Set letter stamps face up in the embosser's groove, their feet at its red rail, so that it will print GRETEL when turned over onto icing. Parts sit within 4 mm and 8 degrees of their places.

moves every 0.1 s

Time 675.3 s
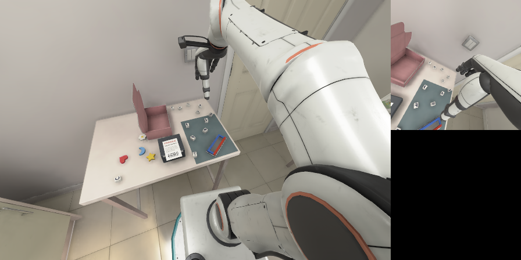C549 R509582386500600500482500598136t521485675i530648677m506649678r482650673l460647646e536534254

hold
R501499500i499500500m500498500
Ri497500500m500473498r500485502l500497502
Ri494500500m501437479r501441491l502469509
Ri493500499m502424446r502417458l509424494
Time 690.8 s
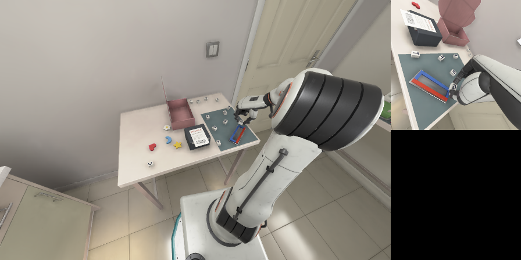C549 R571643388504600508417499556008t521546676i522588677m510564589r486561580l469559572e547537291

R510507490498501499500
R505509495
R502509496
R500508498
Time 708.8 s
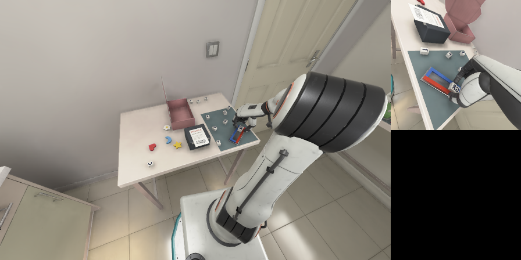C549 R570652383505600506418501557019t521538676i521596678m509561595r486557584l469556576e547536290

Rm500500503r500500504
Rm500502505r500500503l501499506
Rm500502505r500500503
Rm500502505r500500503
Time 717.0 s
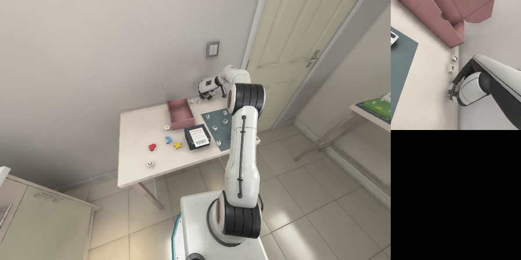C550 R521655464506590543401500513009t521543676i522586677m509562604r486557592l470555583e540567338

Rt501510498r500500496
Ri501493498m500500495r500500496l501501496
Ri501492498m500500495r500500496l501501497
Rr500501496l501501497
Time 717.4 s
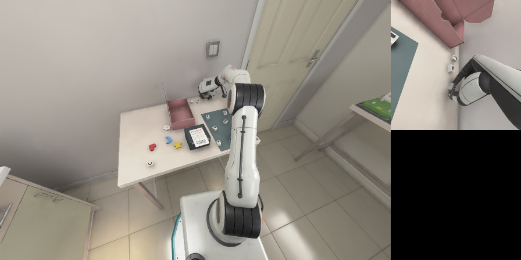C550 R521655464506590543401500513008t522544676i522586678m510562597r486557587l470557578e540567338

Rm500500496r500501496l500501497
R500498499m500500496r500501496l500500497
R500496499m500500496r499501496l500501497
R501492498m500500496r499501497l500501497
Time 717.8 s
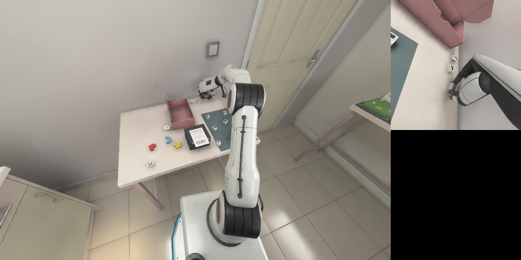C550 R521654464506590543401500513008t522544676i522586678m510562593r486558582l470558574e540567338

R502490495
R505488491m499501498r500502498l500501498
R510487484m499502498l500501499
R516487474
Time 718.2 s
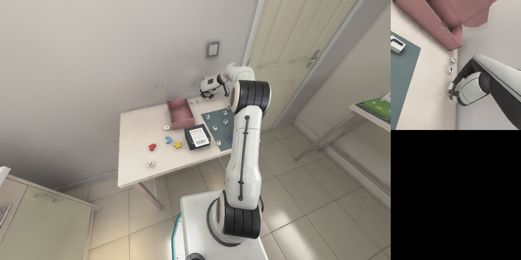C550 R524649459506590543401500513009t522544676i522586678m509563589r486560580l469560572e541562334

R522489464499500500500
R526492457
R528493452498501500500
R529491450498503500500
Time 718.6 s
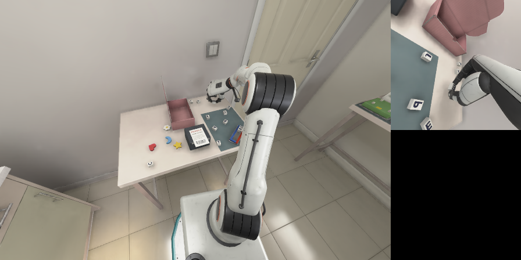C550 R535646440506590543401500515009t522544676i522586678m509564589r486560580l469560572e544550320

R528489450497505500500
R528489449497506500500
R527491448498508500500
R527493448498509500500
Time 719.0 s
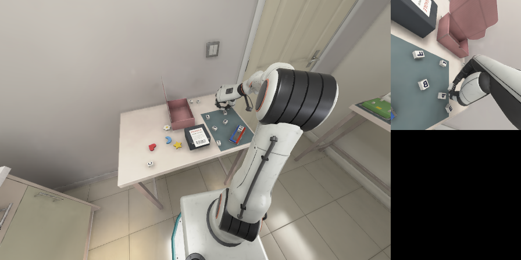C549 R547641418510590541403499525009t522544676i522586678m509564589r486560580l469560572e544540301

R526497448498511499500
R526500448498512499500
R525500447499513500500
R524499447499513499500
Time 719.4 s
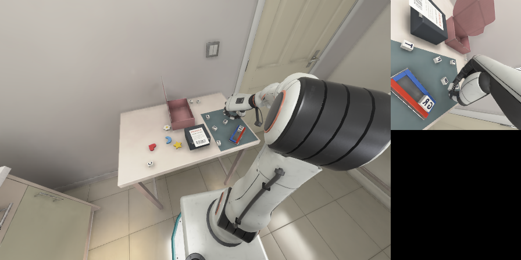C549 R559641395517590539409499542009t522544676i522586678m509564589r486560580l469560572e539534281

R521499449499513499500
R517501457499511499500
R512506471499507499500
R507510483499504499500
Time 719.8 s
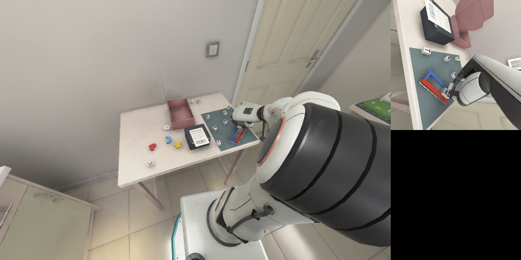C549 R565642380523590537416499554009t522544676i522586678m509564589r486560580l469560572e532533267

R504511491498502499500
R502510495
R501508498499501500500
R500506499
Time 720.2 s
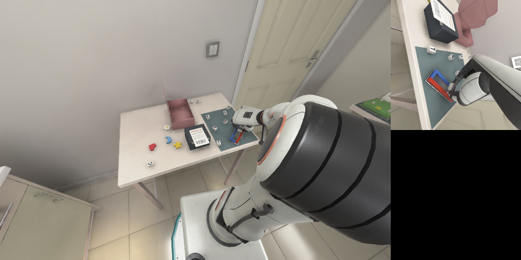C549 R566646377524590536417500556009t522544676i522586678m509564589r486560580l469560572e532533267

hold
hold
hold
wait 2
R501500501
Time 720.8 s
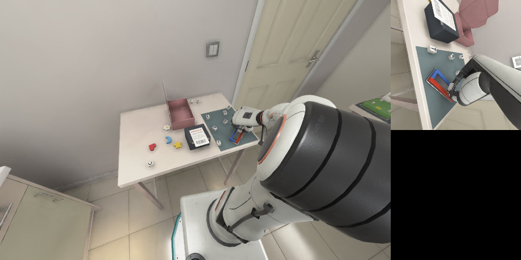C549 R566647377524590536417500556009t522544676i522586678m509564589r486560580l469560572e532533267

hold
R500500500
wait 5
R499500500
R497502500
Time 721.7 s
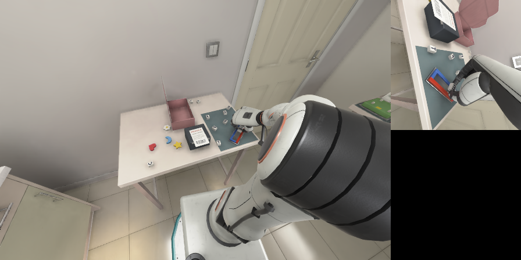C549 R566647378524590536417500556009t522544676i522586678m509564589r486560580l469560572e532533267

R497504500
R499504500
R500504501
R501504502
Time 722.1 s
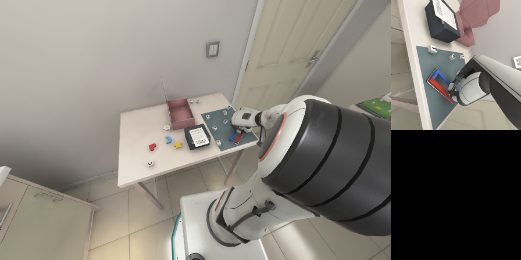C549 R565649378524590536417500556009t522544676i522586678m509564589r486560580l469560572e533533268

R502504502
R502504502
R501504501
R500504500
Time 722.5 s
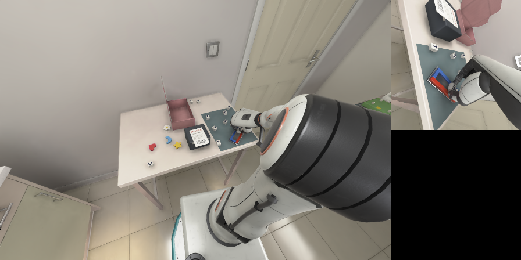C549 R566651379524590535417500556009t522544676i522586678m509564589r486560580l469560572e534533270

R500505500
R500504500
R500500500
hold
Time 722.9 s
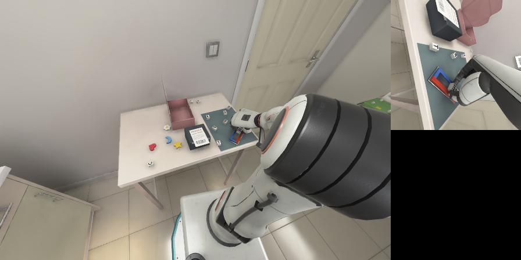C549 R566652379524590536417500556009t522544676i522586678m509564589r486560580l469560572e534533271

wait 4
Rt499508498i501493498r499501499
Rt500503499i501497499r500501500
R501499500t500499500i500501500r500499500
Rt500499500r500499500
Rt500498500i499502500
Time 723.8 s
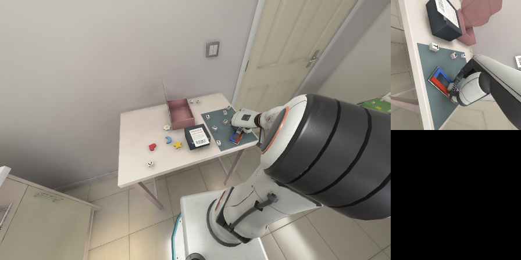C549 R566652379524590536417500556012t522542677i522588678m509564589r486560580l469560572e534533270

R500500500t500498500i499502500
Rt500495500i499506500m500500502r500500501l500499501
Ri500506500m500499507r500499506l501498505
Rt500498500i500505500m500499505r500499505l500498504
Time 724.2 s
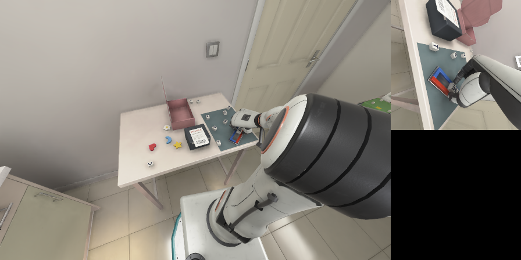C549 R566652379524590536417500556019t522538677i522594678m509563593r486559583l469558575e534533271

Rm500499509r500498509l501498507
Rm500501506l500500505
Rm500501506r500499506l500501504
Rm500500503l500500502
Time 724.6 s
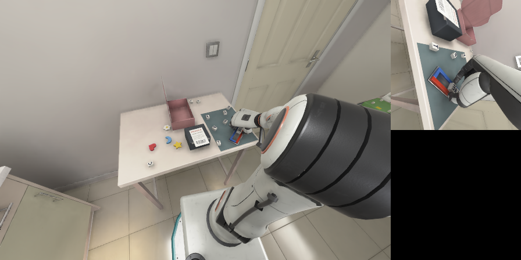C549 R566652379524590536417500556020t522538677i522596678m509563601r486557592l469558582e534533271

Rm500500503r500500503l501499502
Rm500500503
R500499500t500498500i500502500l501499501
R500497501498499501500t500497500m500500502l500499501
R500495501496499503500m500499502l500499501
R502492501493500505500
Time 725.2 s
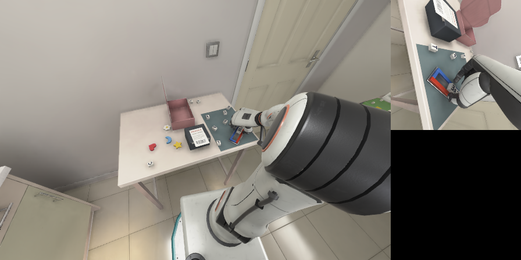C549 R566651379522592533417500555023t522536677i522597678m509562605r486557594l469556584e535533272

R503491501490500507500t500499500l501500501
R506490501488500508500
R509491499487500508500
R513494497486501509500
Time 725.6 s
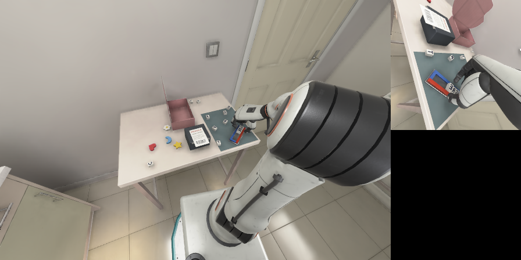C549 R568647378511598517416500555023t522535677i522597678m509562606r486557594l470556585e540534279

R514497496486501509500
R513500496487500508500
R512501496487500508500
R508503498489500507500
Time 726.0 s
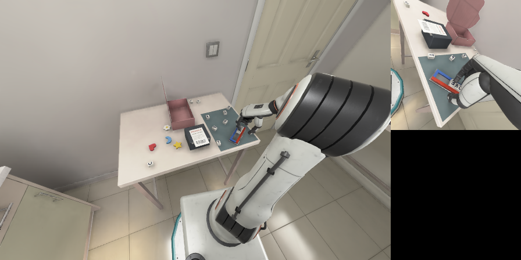C549 R573646375498600497417500555023t522535677i522597678m509562606r486557594l470556585e549537289

R503504500492500505500
R501505500
R500506500499500501500
R500507499i499501500
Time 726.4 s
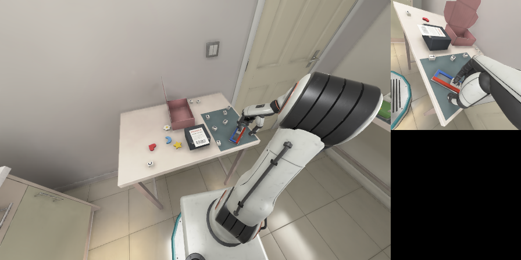C549 R573648375493599490417500555023t522535677i522597678m509562606r486557594l470556585e553539295

R500509498
R500510497i499502500
R500511497
R501514497i500502501
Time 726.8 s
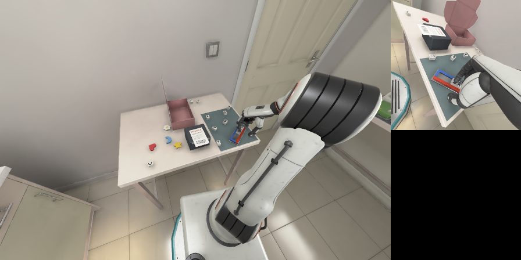C549 R573650375491599491417498556023t522535677i521597677m509562606r486557594l470556585e553539295

R501516496i499503501
R501516496
Ri499504502
hold
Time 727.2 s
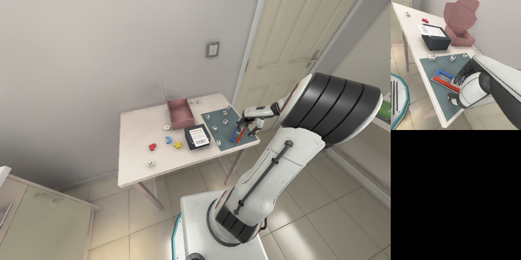C549 R573650375490599492417496556023t522535677i521596677m509562606r486557594l470556585e554539296

Ri499504502
Ri499505502
R500508498
R500500499
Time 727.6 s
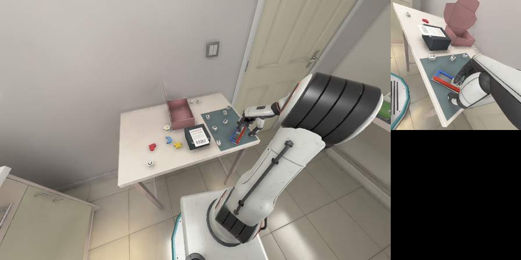C549 R574649375490599491417497556023t522535677i521598678m509562606r486557594l470556585e554539295

R499495500497500496500
R498490501498502497500
R498486501499507497500i500499499
R497485500499512496500i501497499
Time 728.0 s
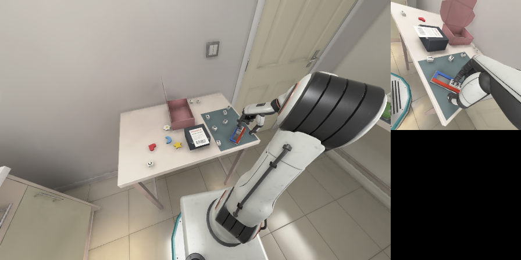C549 R573645375494599489421502561025t522535677i521600679m509562606r486557594l470556585e551538292

R496488499499516495500
R496491499499520494500i500499500
R496494499498524494500
R496495500498527494500
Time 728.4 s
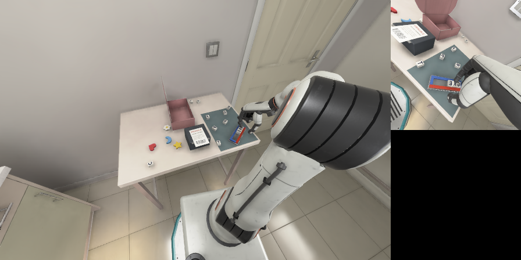C549 R572642375498599487446510583024t522535677i522599678m509562606r486557594l470556585e543534282

R497496500498527494500
R497497499498527494500
R498497499499527495500
R499497499499525495500
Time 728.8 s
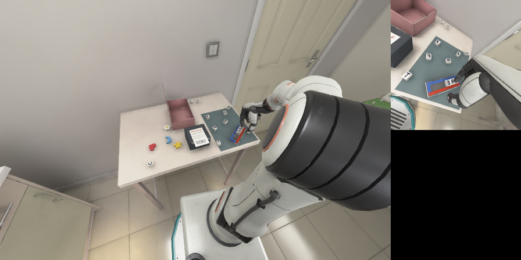C549 R571641375499599484485516598024t522535677i522599678m509562606r486557594l470556585e535533272

R499497498498523496500
R499498498498522496500
R499498499499521496500
R499498499499521497500
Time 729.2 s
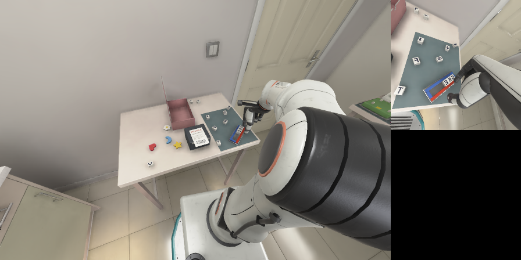C549 R571640374498598482519518596024t522535677i522599678m509562606r486557594l470556585e532533266

R499498498498521497500
R499498498498521497500
R498498498497522497500
R497499497497523497500
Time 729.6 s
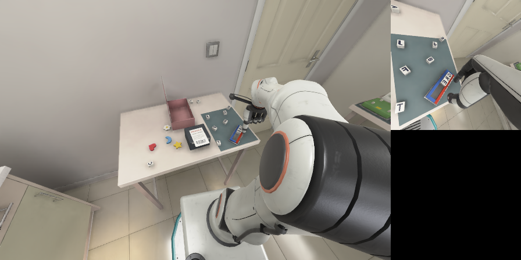C549 R570639373495598480551520584024t522535677i522599678m509562606r486557594l470556585e531533263

R497499497497525496500
R497499497496527496500
R496499497496528497500
R494500496496528497500
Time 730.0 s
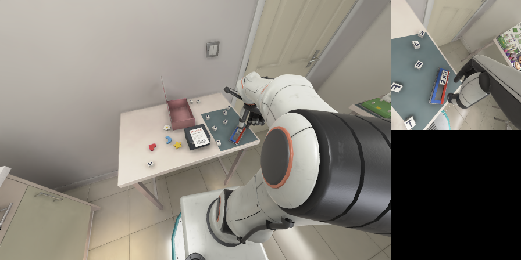C549 R568638372491597479581519556024t522535677i522599678m509562606r486557594l470556585e533533266

R492501495495528497500
R491501495495528497500
R490502495495528497500
R489502494494528497500
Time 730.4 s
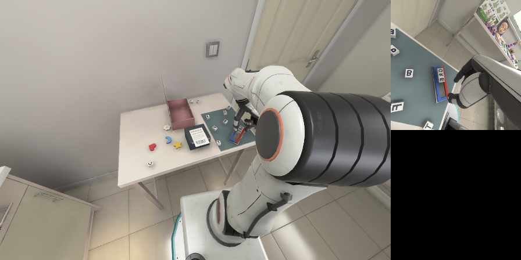C549 R564638370487597479597517516024t522535677i522599678m509562606r486557594l470556585e534533275

R488502494493528498500
R487503494493528499500
R486503494493528499500
R485503493493528499500
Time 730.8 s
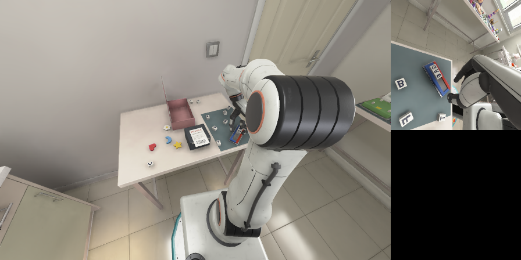C549 R558639367481596479595513473024t522535677i522599678m509562606r486557594l470556585e534535287

R483503493493528500500
R482503492493528501500
R482502492493528501500
R482501492493528502500
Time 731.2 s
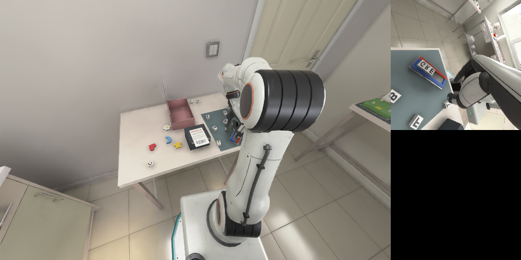C549 R550640364473594481576508435024t522535677i522599678m509562606r486557594l470556585e534537297

R481500491493528503500
R481500491493528503500
R480499491494528504500
R480500491494526504500
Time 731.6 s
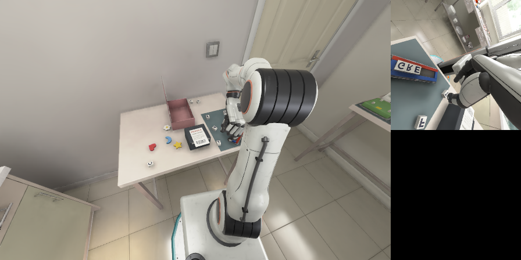C549 R541640361464592487542503409024t522535677i522599678m509562606r486557594l470556585e536539302

R483501492495523504500
R485503493496519504500
R490505495497513503500
R494506497499508503500
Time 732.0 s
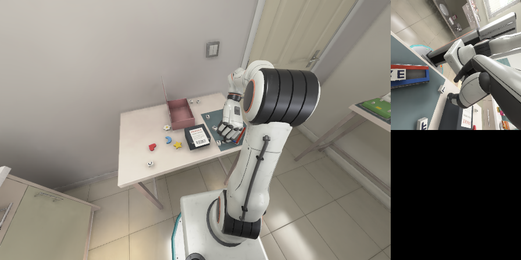C549 R536642359458590492518500402024t522535677i522599678m509562606r486557594l470556585e538540303

R497505498
R499504498500501501500
hold
hold
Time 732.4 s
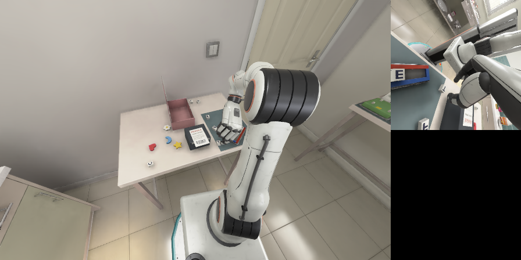C549 R535643359457590492516500401024t522535677i522599678m509562606r486557594l470556585e538540303

hold
R500503500500501500500
R500507500
R500513500
R500517500500501500500
